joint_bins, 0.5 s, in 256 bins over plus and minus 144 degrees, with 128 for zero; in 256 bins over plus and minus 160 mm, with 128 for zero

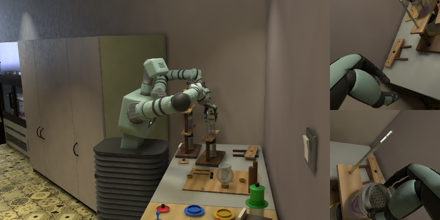R joints 109 59 -69 122 100 -86 88, 475 -31 245, 0 0 -100, 86 50 0, 28, tips 13 12 104, 13 67 105, 6 38 53. L joints 86 121 -55 128 138 -66 17, 411 318 286, 0 0 -100, -83 55 0, 9, tips 13 -24 105, 13 -55 105, 5 -36 62. Torso joints 162. Base. Camera 626 -1990 697, -21 96 -20, 98 20 -3

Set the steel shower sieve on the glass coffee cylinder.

127 128 128 128 127 128 128 83 127 120 129 128 134 128 128 128 128 128 128 128 128 128 128 128 30 128 128 128 128 128 128 128 128 128 128 128 128 128
